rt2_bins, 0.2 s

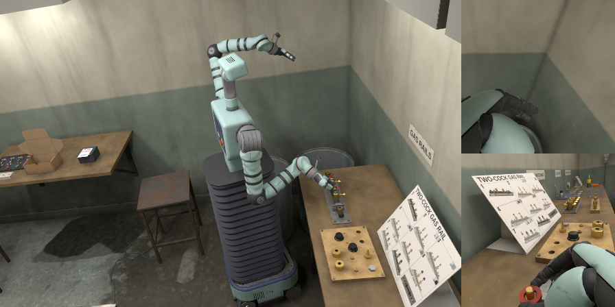R 389 -327 97, 77 -18 -61, -23 -97 1, 10, tips 12 24 104, 13 56 105, 5 38 52. L 426 238 597, 65 -54 -53, -41 -84 36, 81, tips 13 10 103, 18 -89 104, 3 -89 105. Base. Camera -292 -1665 1287, 12 84 -53, 96 -24 -16

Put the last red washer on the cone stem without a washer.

0 128 128 127 128 128 128 255 128 128 128 128 128 128 128 128 128 128 128 128 128 128 128 0 128 128 128 128 128 128 128 128 128 128 128 128
